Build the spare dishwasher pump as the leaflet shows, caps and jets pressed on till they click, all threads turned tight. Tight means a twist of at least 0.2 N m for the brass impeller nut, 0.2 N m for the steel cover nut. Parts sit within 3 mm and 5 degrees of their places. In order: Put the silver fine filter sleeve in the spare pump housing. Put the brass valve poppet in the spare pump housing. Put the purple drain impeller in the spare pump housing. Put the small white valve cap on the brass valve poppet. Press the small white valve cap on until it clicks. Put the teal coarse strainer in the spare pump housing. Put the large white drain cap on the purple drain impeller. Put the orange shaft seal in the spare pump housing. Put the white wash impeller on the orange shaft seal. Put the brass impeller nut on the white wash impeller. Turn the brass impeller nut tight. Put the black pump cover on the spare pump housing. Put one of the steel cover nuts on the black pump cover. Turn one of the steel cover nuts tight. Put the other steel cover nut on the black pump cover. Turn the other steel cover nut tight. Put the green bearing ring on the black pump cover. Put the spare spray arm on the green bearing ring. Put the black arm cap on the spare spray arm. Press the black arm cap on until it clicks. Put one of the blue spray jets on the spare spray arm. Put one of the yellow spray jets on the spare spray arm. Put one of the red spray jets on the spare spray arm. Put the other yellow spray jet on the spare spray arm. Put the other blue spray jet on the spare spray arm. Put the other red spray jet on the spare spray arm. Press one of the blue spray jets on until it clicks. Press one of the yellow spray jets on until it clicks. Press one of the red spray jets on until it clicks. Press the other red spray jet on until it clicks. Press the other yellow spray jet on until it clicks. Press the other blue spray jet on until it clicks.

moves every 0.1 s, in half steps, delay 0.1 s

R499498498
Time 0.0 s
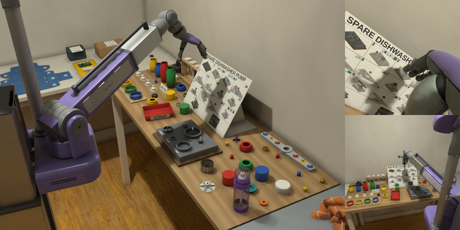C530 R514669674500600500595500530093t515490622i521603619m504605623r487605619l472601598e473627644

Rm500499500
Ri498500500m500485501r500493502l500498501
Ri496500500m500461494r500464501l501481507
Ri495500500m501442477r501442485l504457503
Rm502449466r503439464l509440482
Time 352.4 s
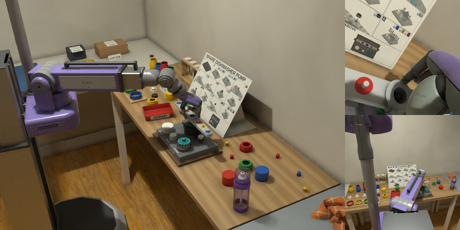C530 R512720623499600499599501510021t515517622i516574623m507532570r492529564l483531557e460671622

R498508500t501523495
R498508500
R500508500
R500510500
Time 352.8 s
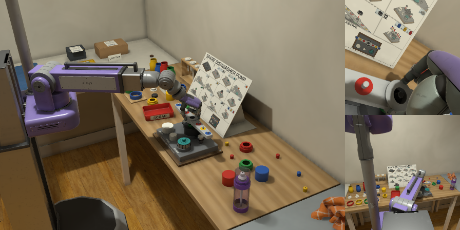C530 R512722623499600499599501510021t514516622i516574623m507532570r492529564l483531557e460672622

R500508500
R498508498
R498506498
hold
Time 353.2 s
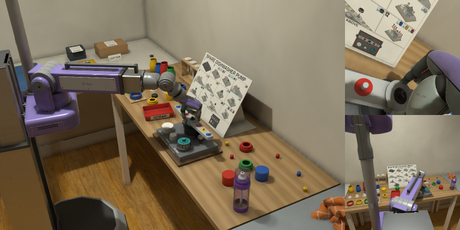C530 R512724623499600499599501510021t514516622i516573623m507532570r492529564l483531557e460674622

hold
Rt501513498i501487498r500500499l500500501
R498500500t500501500i500499500r500500499l500500501
Rt500499500i500501500r499500500l501500500
Rr499500500l501500500
Rt500499500i500501500r500500499
Rr500500499
Rt500495500i500504500
R500498500t500493500i500509500m500501508r500500504l500499505
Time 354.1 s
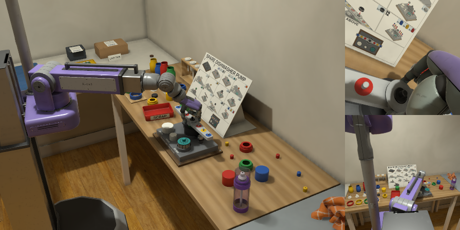C530 R512725623499600499599501510026t514513622i515577623m507532570r492529565l483531556e460674622

Rt501495500m500502509r500502509l500500508
Rt501498500i500506500m500502509l500500506
Rm500503508r500501505l500502508
R497486503t500504500i499495500m500502509r499501506l499502508
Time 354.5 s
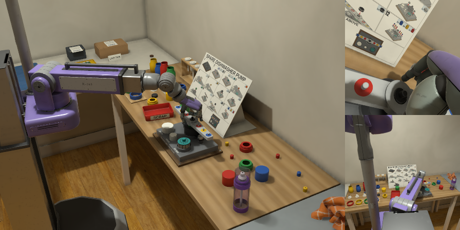C530 R512725623499600499599501510037t515508622i515586623m507535580r492530573l483531564e461674622

R496464509t500506500
R490448535500506500500t500505500i500495500
R483448570500512500500i500497500
R474456601500516500500
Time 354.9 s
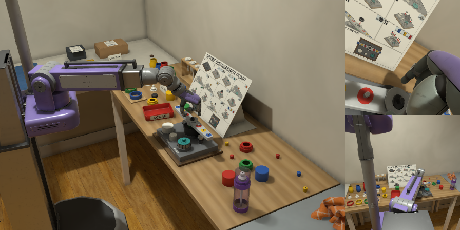C530 R510716631499600499600501506029t515513622i515580623m507536587r491531579l482532570e458667629

R470466618500518500500t500501500
R467472624502518500500t500502500
R465478623502518498500i500496500m500500499r500500499
R463482623502518498500t501509498i501489499m500499497r500500497l501500498
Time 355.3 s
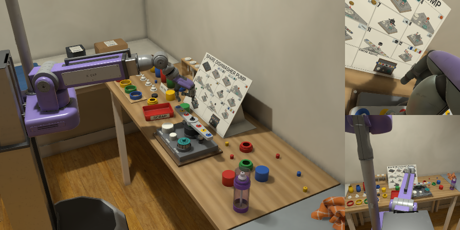C530 R504710655499600499600501493027t515515622i515578623m507536587r491531579l482532570e452663652

R461486623500518500500t500501500i500501500m500501500r500500499l501500500
R457490624502518500500i500504500
R454492621502518500500
R450496618502518500500
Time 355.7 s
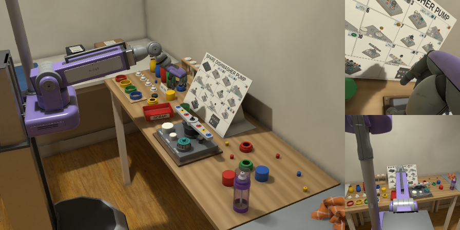C530 R496708681499600499598500480025t515517622i515578623m507537587r491531578l482532570e444661675

R446500617502520500500
R443508615502520500500
R441512612502518500500
R439518612502518500500
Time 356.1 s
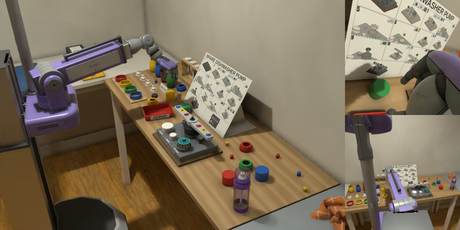C530 R484709705500600500594500467026t515516622i515578623m507537587r491531578l482532570e436662697

R436524609502518500500
R435530605502518500500
R433538602502518502500
R437554593502518502500
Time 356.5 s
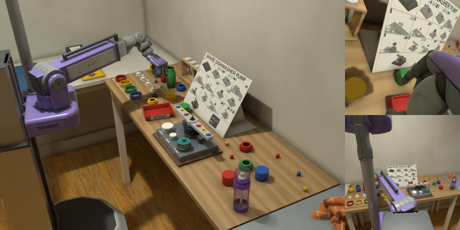C530 R471716727500600500589499454026t515516622i515578623m507537587r491531578l482532570e427667719

R445572582500518502500
R458588563500516500500
R473596539502514500500
R486586516502510500500
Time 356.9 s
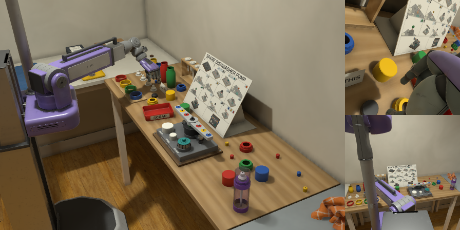C530 R462733741501600499583499444026t515516622i515578623m507537587r491531578l482532570e421681733

R497568503
R500540500
R500516498502500502500
hold
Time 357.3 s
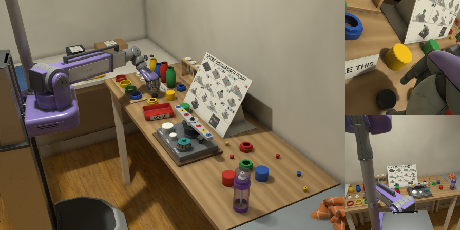C530 R462743742500600500582500442026t515516622i515578623m507537587r491531578l482532570e422689735

hold
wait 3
R501500496
hold
R501498496
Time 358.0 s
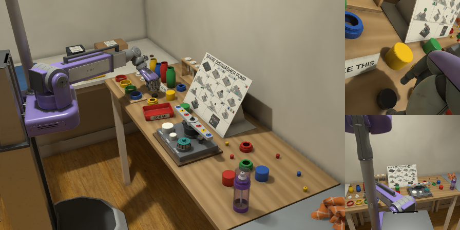C530 R462743742500600500582500442026t515516622i515578623m507537587r491531578l482532570e422689734

hold
hold
hold
R500502500
R502514500
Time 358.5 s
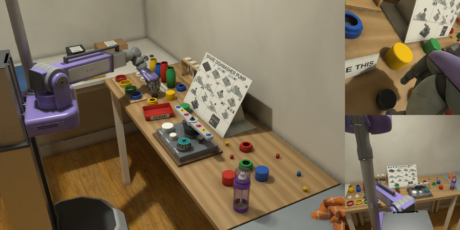C530 R462743742500600500582500442026t515516622i515578623m507537587r491531578l482532570e422689734

R502528502t500502500i500498500
R502534502t500506500i500494500
R500530500
R500518498
